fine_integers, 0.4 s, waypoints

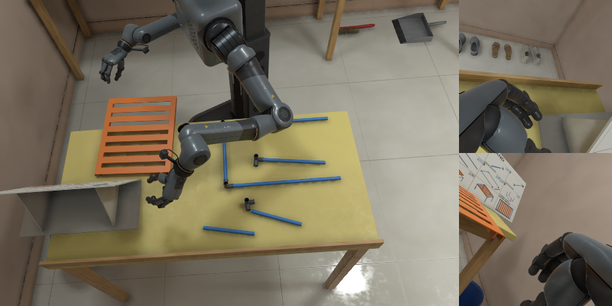R 465 -173 786, 52 26 -82, 74 35 58, 35, tips 16 21 123, 26 72 124, 6 72 124, -13 40 67. L 499 503 949, 60 -58 -55, -37 -81 46, 39, tips 17 -19 124, 26 -75 125, 6 -75 125, -13 -41 67. Base. Camera 453 1108 2051, -18 -47 -86, -89 46 -6
46482,-17313,78554,14483,23102,7357,3484,1634,2082,12331,2581,7195,12435,560,7236,12414,-1310,4012,6654,49931,50320,94866,23283,-2225,9883,3945,1690,-1893,12385,2610,-7519,12510,560,-7456,12470,-1313,-4056,6681,0,0,0

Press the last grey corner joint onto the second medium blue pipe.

46477,-17308,78554,14481,23103,7360,3454,1646,2088,12331,2575,7153,12420,560,7306,12418,-1312,4012,6664,52633,46943,95276,22705,-2148,10002,2924,1696,-2365,12356,2598,-7087,12426,560,-7118,12445,-1313,-3997,6560,2,1,-1
